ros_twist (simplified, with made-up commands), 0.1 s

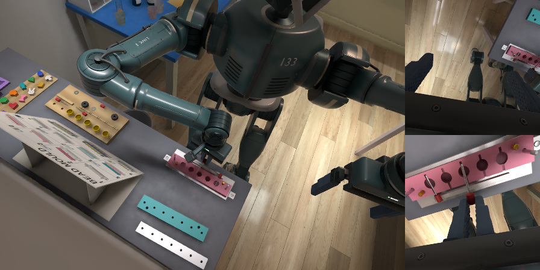R 316 -46 89, -1 0 -100, -24 -97 1, 10. L 416 242 359, 0 1 -100, 0 -100 -1, 110. Base. Camera 635 -37 773, -50 -6 -86, -34 93 13

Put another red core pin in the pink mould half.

right_twist: {linear: {x: -0.009, y: 0.107, z: -0.121}, angular: {x: 0.00, y: -0.03, z: 0.36}}
right_gripper: {position: 0.008}
left_twist: {linear: {x: 0.000, y: 0.000, z: 0.000}, angular: {x: 0.00, y: 0.00, z: 0.00}}
left_gripper: {position: 0.110}
cmd_vel: {linear: {x: 0.000, y: 0.000}, angular: {z: 0.00}}
